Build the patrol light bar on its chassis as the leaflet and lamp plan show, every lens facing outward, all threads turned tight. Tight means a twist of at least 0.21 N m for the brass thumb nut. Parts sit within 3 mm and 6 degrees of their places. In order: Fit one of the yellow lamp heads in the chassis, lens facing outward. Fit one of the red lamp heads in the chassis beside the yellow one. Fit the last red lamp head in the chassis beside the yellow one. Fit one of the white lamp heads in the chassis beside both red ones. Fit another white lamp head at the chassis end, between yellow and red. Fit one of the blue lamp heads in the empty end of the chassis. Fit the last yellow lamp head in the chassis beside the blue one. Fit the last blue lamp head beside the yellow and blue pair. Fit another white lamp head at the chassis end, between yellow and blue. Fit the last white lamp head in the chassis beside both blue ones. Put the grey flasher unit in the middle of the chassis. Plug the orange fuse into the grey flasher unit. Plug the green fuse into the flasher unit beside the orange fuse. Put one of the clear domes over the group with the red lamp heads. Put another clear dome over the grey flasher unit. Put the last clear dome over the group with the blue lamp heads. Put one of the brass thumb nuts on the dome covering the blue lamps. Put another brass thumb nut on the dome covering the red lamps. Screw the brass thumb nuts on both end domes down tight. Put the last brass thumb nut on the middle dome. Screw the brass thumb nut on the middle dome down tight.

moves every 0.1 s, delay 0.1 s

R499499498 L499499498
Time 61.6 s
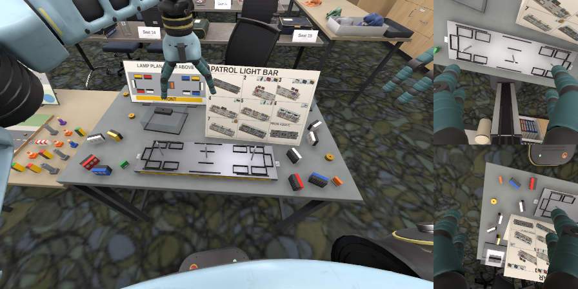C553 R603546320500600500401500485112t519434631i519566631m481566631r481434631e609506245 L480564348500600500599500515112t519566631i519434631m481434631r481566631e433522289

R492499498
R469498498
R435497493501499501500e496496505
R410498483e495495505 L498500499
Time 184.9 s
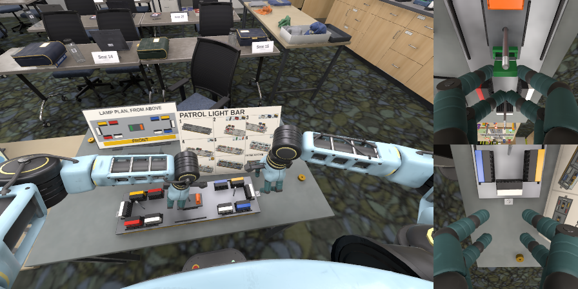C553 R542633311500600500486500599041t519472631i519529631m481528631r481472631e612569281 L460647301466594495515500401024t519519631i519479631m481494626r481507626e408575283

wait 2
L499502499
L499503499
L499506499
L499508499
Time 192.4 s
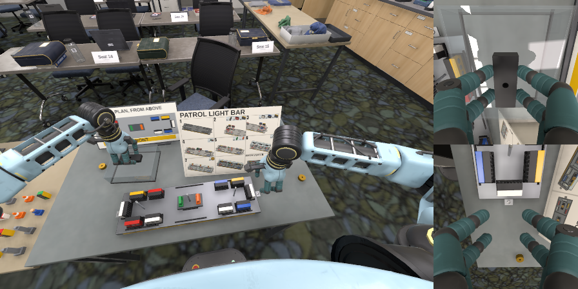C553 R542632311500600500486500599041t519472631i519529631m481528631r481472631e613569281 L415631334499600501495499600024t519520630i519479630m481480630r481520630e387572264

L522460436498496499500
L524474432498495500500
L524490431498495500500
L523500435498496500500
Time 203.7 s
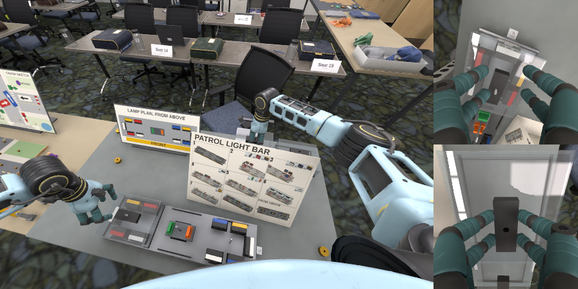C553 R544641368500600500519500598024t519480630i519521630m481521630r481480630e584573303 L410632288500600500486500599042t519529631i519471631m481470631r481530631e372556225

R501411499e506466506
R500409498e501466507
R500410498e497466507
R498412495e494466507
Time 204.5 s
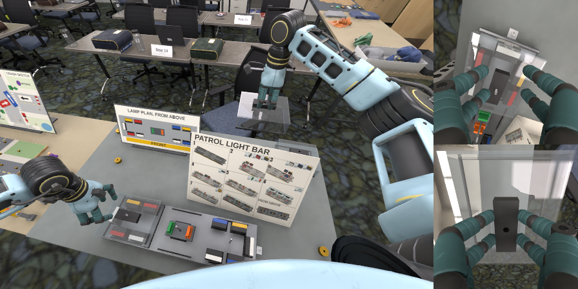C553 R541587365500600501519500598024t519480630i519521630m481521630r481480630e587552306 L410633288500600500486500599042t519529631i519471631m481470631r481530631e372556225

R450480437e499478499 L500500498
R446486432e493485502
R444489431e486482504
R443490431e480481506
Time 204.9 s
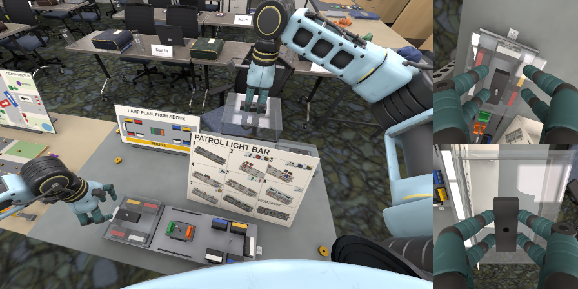C553 R526579347500600501519499598024t519480630i519521630m481521630r481480630e587544306 L410633288500600500486500599042t519529631i519471631m481470631r481530631e372556226

R443496432e472485509
R443503433e465490511
R442513436e458496512
R441521439e451501512
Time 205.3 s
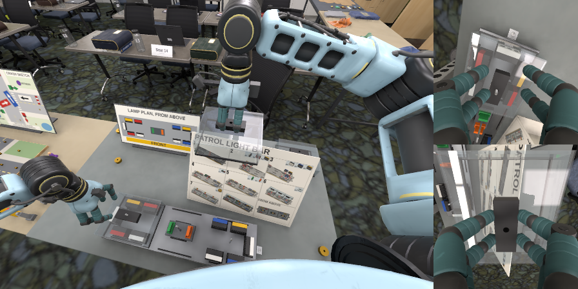C553 R507577325500600501519499598024t519480630i519521630m481521630r481480630e579539308 L410633288500600500486500599042t519529631i519471631m481470631r481530631e372556226

R440528441e444503510 L501499499
R440532442
R442535443499501501500
R447539443
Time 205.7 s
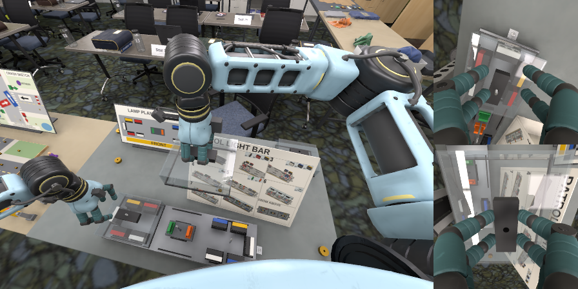C553 R487586306501600501519499598024t519480630i519521630m481521630r481480630e562539312 L410633288500600500486500599042t519529631i519471631m481470631r481530631e372556226

R456547446
R466554449e455529495
R477560454
R486560459
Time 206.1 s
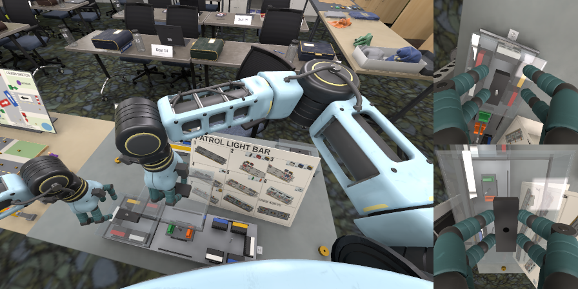C553 R471601289501600500520500598024t519480630i519521630m481521630r481480630e544545312 L410633288500600500486500599042t519529631i519471631m481470631r481530631e373556226

R493549468
R497535477
R499520486
hold
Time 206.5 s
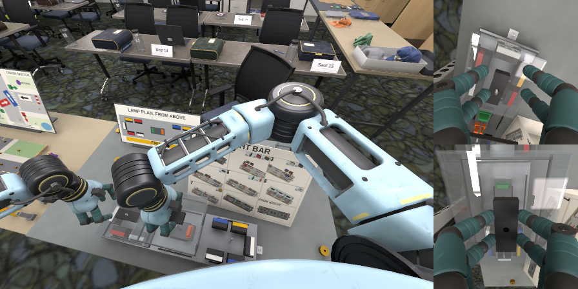C553 R467618278501600500520500598024t519480630i519521630m481521630r481480630e536554310 L410632288500600500486500599042t519529631i519471631m481470631r481530631e373556226

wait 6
R502499499
hold
hold
hold
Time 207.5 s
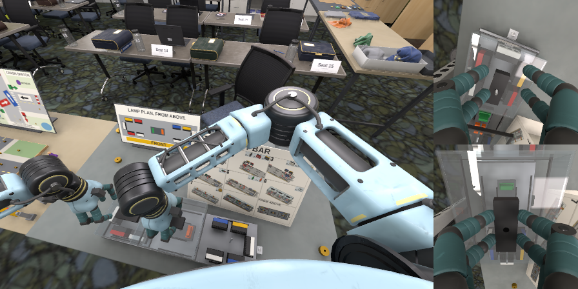C553 R467620277500600500520500598024t519480630i519521630m481521630r481480630e535555309 L410632288500600500486500599042t519529631i519471631m481470631r481530631e372556226

R503505499
R504512499
R505522499
R505529500500499500500
R503530500
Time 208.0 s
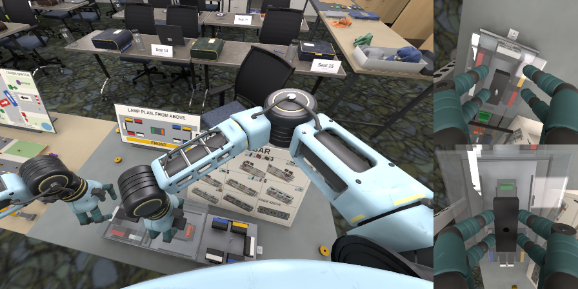C553 R467624277500600500520500598024t519480630i519521630m481521630r481480630e536557309 L410632288500600500486500599042t519529631i519471631m481470631r481530631e373556226

R502527500
R500523499
R500520499
R500519499
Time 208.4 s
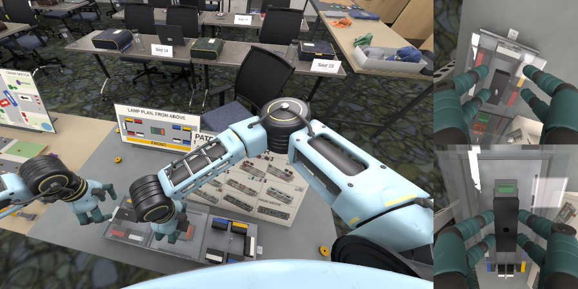C553 R468634277500600500519500598024t519480630i519521630m481521630r481480630e535562309 L410632288500600500486500599042t519529631i519471631m481470631r481530631e372556226

R500518499e496506497
R501518499
R501518499
R502516499
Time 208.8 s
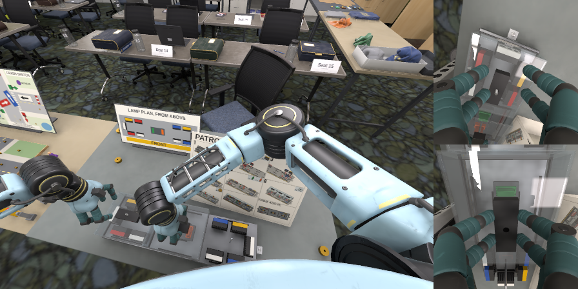C553 R467641277500600499519500598024t519480630i519521630m481521630r481480630e534565308 L410633288500600500486500599042t519529631i519471631m481470631r481530631e372556226

R502512499
R502507499
R501503499
hold
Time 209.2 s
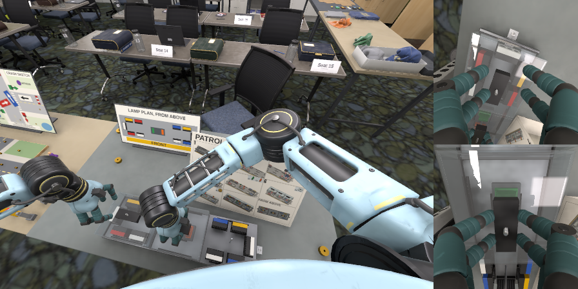C553 R467646277500600500519500598024t519480630i519521630m481521630r481480630e534567307 L410633288500600500486500599042t519529631i519471631m481470631r481530631e373556226

hold
Rt500509497i500483494m500484494r500515495
Rt500503499i500494498m500494498r500505498
Rt500499500i500501500m500501500r500499500
R501499499t500497500i500503500m500503500r500497500
R502493499t500497500i500503500m500503500r500497500
R504483501
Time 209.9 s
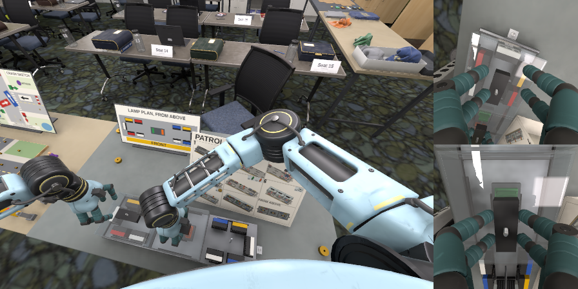C553 R467646277500600500519500598029t519478630i519523630m481523630r481478630e534567307 L410633288500600500486500599042t519529631i519471631m481470631r481530631e372556226

R511469506r500499500
R521458512t500498500m500501500r500498500
R536452520t500498501i500501501m500502501r500498501e540470515
R548451528500501500500t500498501i500502501r500498501e553466514
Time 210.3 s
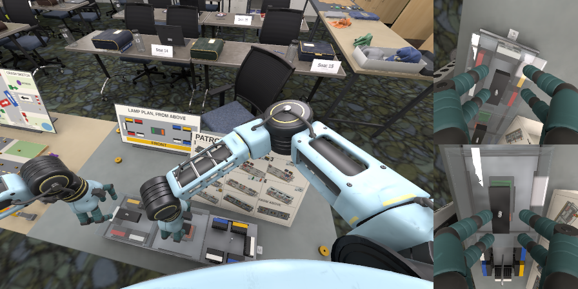C553 R471635279499600500519500598033t519475630i519525630m481525630r481476630e538563309 L411633288500600500486500599042t519529631i519471631m481470631r481530631e373556226

R557451534e565468510
R561452537500501499500t500499500e572470504 Le499500500
R563453538e576472496
R564453538
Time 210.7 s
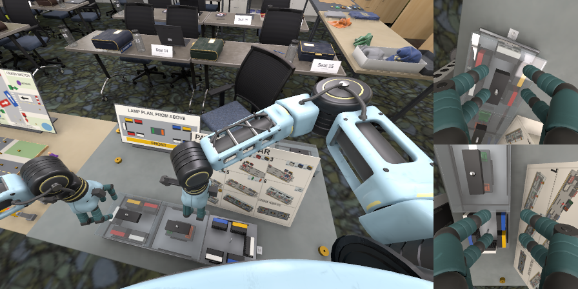C553 R489619291499600500520500598036t519474631i519526631m481526631r481474631e559552313 L410633288500600500486500599042t519529631i519471631m481470631r481530631e372556226

R564453539
R564453539
R564453538500501498500
R565455538
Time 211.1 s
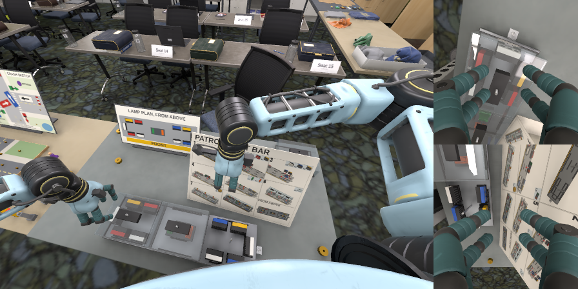C553 R510604304499600500520500598037t519473631i519526631m481526631r481474631e584545308 L410633288500600500486500599042t519529631i519471631m481470631r481530631e372556226

R566461539500501499500
R567470540500501499500
R568485541
R570500542
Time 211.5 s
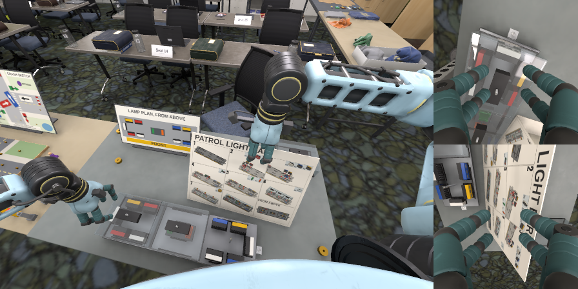C553 R531592317499600500521500598037t519473631i519526631m481526631r481474631e603543296 L410633288500600500486500599042t519529631i519471631m481470631r481530631e372556226

R572511543
R573518544500501499500
R574521544
R574523544e511507483
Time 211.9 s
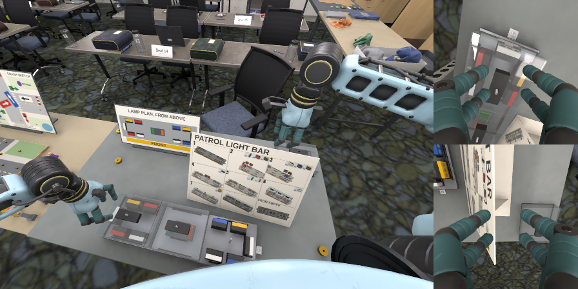C553 R554595332499600499522501598037t519473631i519526631m481526631r481474631e613547285 L410633288500600500486500599042t519529631i519471631m481470631r481530631e372556226

R572525543501501499500e507505489
R569529542e503506496
R561539536e499506501
R552551530e498510507
